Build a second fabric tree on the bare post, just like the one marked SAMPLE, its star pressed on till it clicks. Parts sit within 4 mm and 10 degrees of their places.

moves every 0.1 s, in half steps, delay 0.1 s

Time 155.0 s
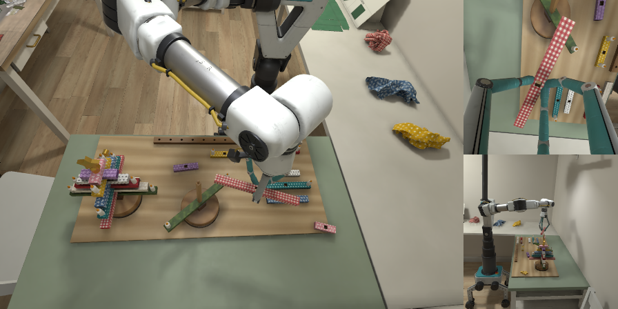C558 R524628308499600498543502590012t500481698i507508696m499509696e458555369

R354440512500552500500
R362454512499550501500
R384474509500542503500
R413496509500532503500
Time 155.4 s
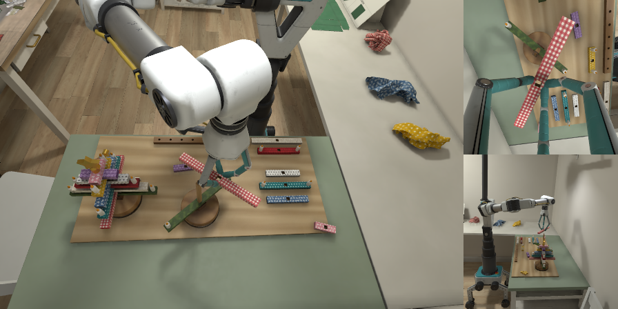C558 R501621310499600498567502575012t500481698i507508696m499509696e445554379

R446508506500520503500e472508523
R474508505e485500514
Re494500505
hold
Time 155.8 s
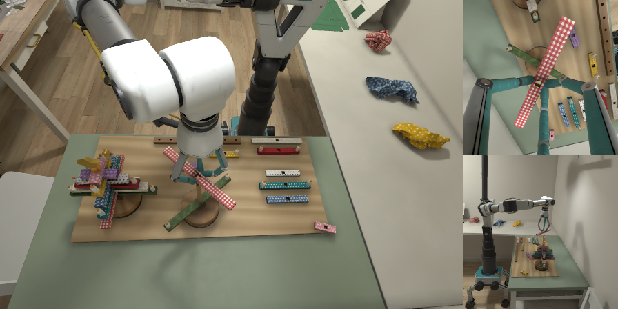C558 R494622310498600498573503568012t500481698i507508696m499509696e441554382

hold
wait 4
R504496502
hold
hold
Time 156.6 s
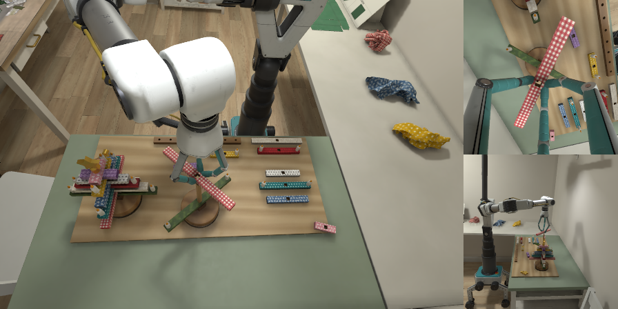C558 R494622310498600498573503569012t500481698i507508696m499509696e442554382

R503506500500512500500
R503514497500522500500
R503522497500522500500
R503524497
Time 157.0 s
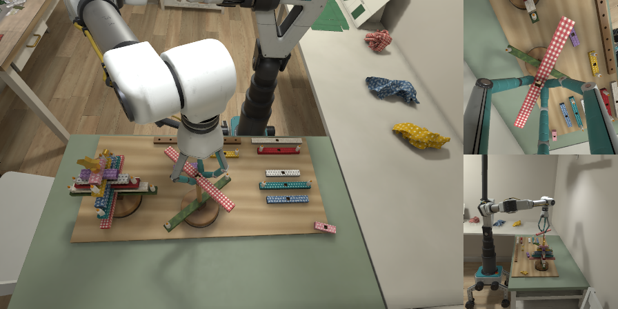C558 R494623310498600499577503563012t500481698i507508696m499509696e442555382

R503518500
hold
hold
hold
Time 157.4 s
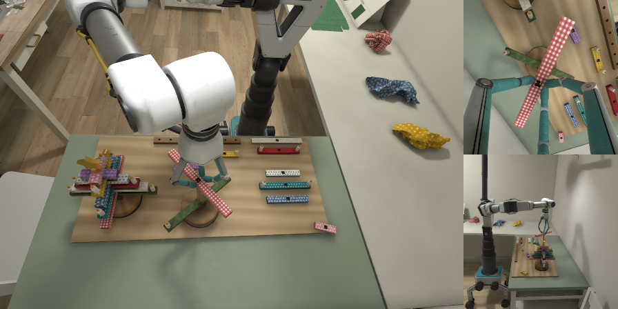C558 R494626309498600499580503560012t500481698i507508696m499509696e442556381

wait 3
R503500503
R503506503
R503508503
hold
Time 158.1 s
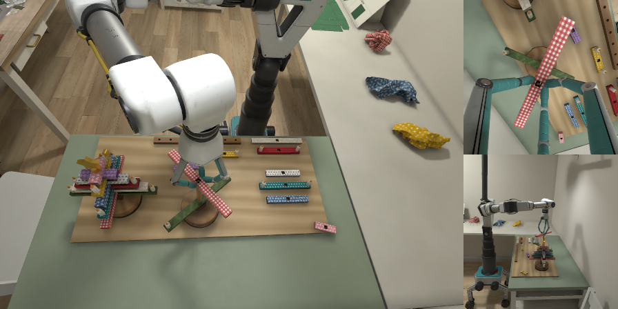C558 R494627309498600498580503560012t500481698i507508696m500509696e442556381

hold
hold
R501500501
R501496501
R501494501
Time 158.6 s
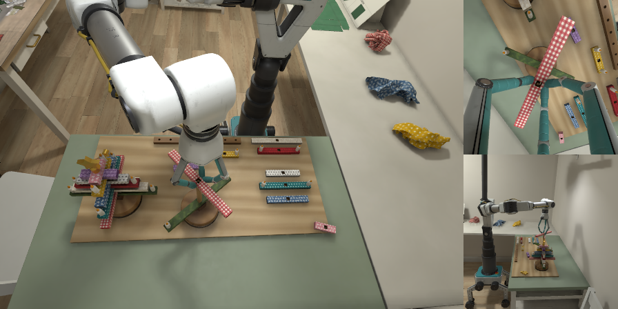C558 R494627309498600498580503560012t500481698i507508696m500509696e442556381

R501496501
R501500501
R503504503
R503506503
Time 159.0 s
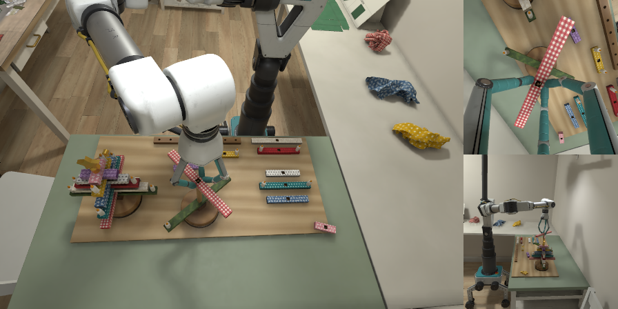C558 R494627309498600499580503560012t500481698i507508696m500509696e442557381

hold
hold
hold
R503500503
R503516503
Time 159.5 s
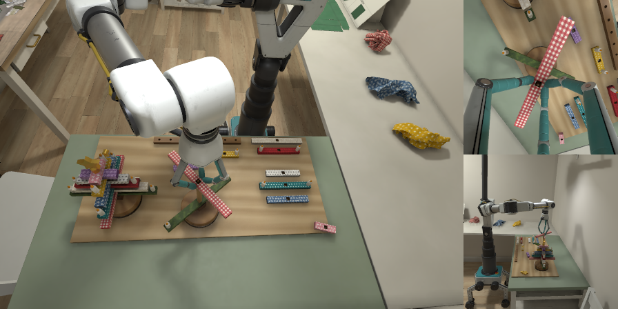C558 R494628309498600499580503560012t500481698i507508696m500509696e442557381

R501538501
R501562501
R503580503
R503588503e497532494
